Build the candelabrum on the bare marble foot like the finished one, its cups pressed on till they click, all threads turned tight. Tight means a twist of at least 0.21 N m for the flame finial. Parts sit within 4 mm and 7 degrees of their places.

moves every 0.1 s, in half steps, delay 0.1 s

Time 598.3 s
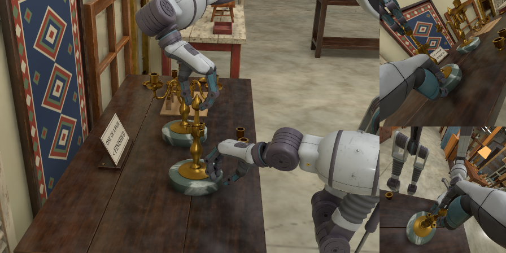C525 R507618548500600498593500462028t521534653i530582655m506582654e527558653 L525670535468592523573539444014t521459653i530424655m506425654e663622459

R498498498504448499500
hold
hold
hold
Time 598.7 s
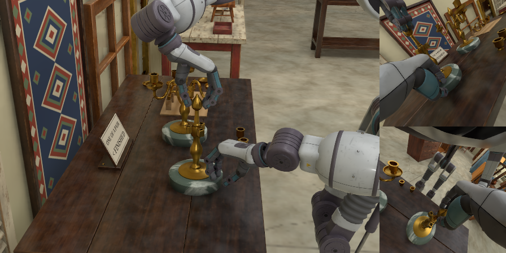C525 R507618548500600499600500505028t521534653i530582655m506582654e525555640 L526671535468592523573539444014t521459653i530424655m506424654e663622458

hold
R500502498
Rt500503500i500496500m500497500
R498502500500502500500t500505500i500494500m500496500
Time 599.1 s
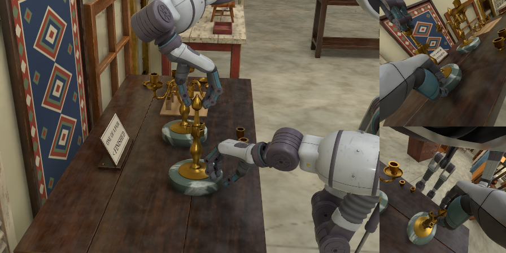C525 R507618548500600500600500504028t521534653i530582655m506582654e525555640 L526671535468592523573539444014t521459653i530424655m506424654e663622458

Rt501500500i500494500m500496500
R498502500500502500500i500497500m500496500
R498504498500526500500i500499499m500495500e502502522
R498504498500570500500m500499500
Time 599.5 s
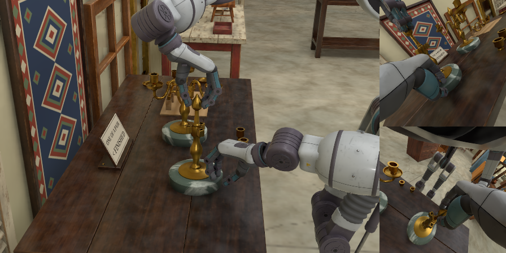C525 R507618548500600500600500504024t521534653i530578655m506578654e525555641 L526671535468592523573539444014t521459653i530424655m506424654e663622458

R498502500500604500500t500509498i500493498m500499499e514518603
R498504502500618500500t501517496i500487497m500497498
R498502500498618500500t502522494i500484495m500494497e524506622
R498502498496612501500i499484495
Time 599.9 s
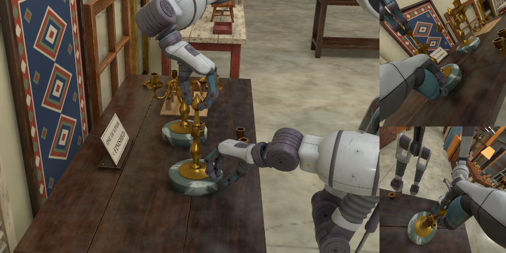C525 R507618548499600501585501447021t521536653i530577655m506578654e527558657 L526671535468592523573539444014t521459653i530424655m506424654e663622458

R498502498496604501500m501493497e523472599
R498502498496590501500e517454578 Lm501503501
R496502499496580501500m501494498
R496502499496574501500e509452545
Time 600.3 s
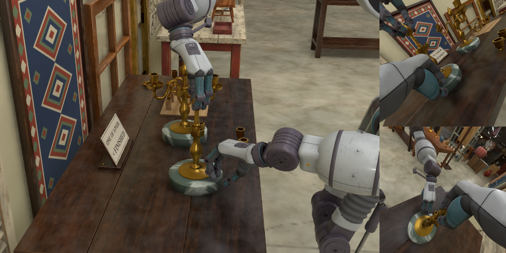C525 R507618547500600501524501403020t521536653i530577655m506577654e532550678 L526670535468592523573539444014t521459653i530424655m506425654e663622458

R496502501498570500500e504444530
R496502501498564500500e501442516 Lm500503501
R498502500500562500500
R498502500500564502500
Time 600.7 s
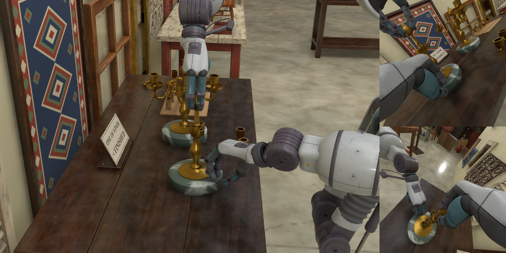C525 R507618547501600500477500403020t521536653i530577655m506577654e532540681 L526670535468592523573540444014t521459653i530424655m506424655e663622458

R498502500500568502500
R498502500500574502500
R498502498500578502500e493542477
R498502498500590502500
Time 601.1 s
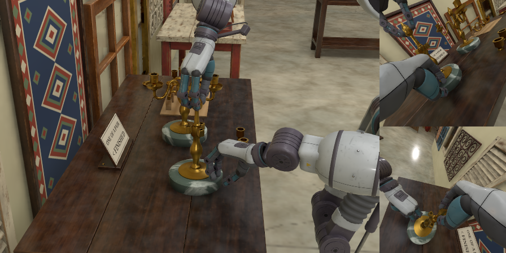C525 R507618547501600500440500420020t521537653i530577655m506577654e532544681 L526670535468592523573539444014t521459653i530424655m506424655e663622458

R498500498500602502500e482540430
R500500498502612502500t504520494i499484495
R500500498504612501500e478540388
R500500498504582501500
